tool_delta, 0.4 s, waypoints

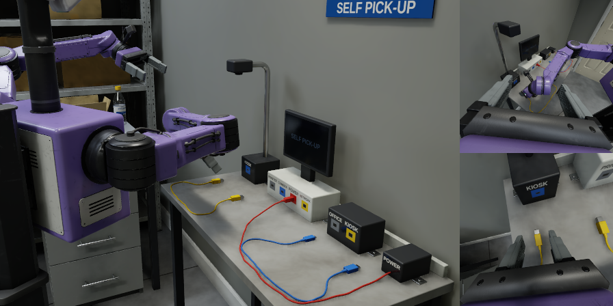R -55 499 1431, 53 82 22, 38 0 -92, 50. L -253 186 1471, 80 39 -45, -53 10 -84, 94. Camera 563, 0 30 95, 100 0 0

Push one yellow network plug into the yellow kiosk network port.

R490501515501500499474 L500500500
